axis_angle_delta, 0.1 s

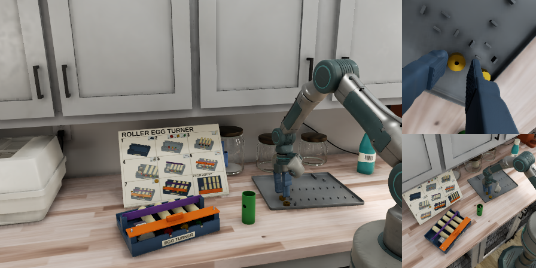R 595 -125 40, -13 2 -99, -98 13 13, 31. Base. Camera -284 816 648, 83 -50 -26, -52 -85 -2

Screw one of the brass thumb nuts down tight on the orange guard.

position: 0.1 0.0 -0.3
base: 0.0 0.0 0.0
